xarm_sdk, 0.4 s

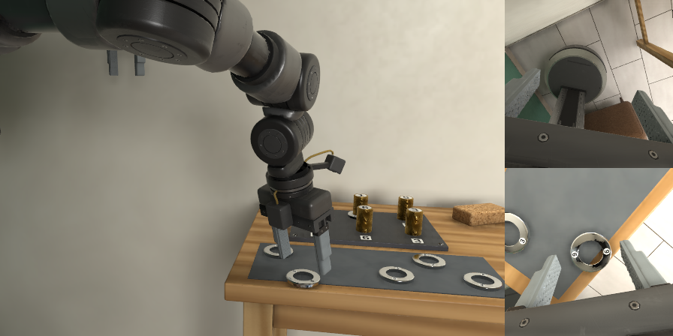R 433 -575 39, 26 -1 -97, -5 -100 0, 72. L 457 -15 330, 0 0 -100, 0 -100 0, 110. Camera -87 -970 319, 70 69 -21, 70 -71 1
right.set_servo_cartesian([433.1, -575.2, 38.5, 180.0, -15.1, -2.8])
right.set_gripper_position(553)
left.set_servo_cartesian([456.8, -14.6, 329.8, -179.9, 0.0, 0.0])
left.set_gripper_position(850)

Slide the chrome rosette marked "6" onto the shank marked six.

right.set_servo_cartesian([436.7, -576.2, 14.7, 180.0, -15.1, -2.7])
left.set_servo_cartesian([457.0, -14.7, 329.7, -179.9, 0.1, 0.0])
